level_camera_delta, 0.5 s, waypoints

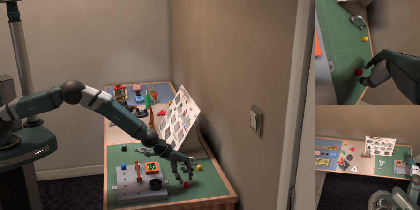R 85 828 1248, 26 87 -43, 85 0 52, 18, tips 15 24 124, 16 70 125, 6 44 74. Base. Camera 867, -1 36 93, 100 4 0

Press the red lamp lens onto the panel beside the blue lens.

R500518500500500500501t500500500i500500500m500500500 B500500500
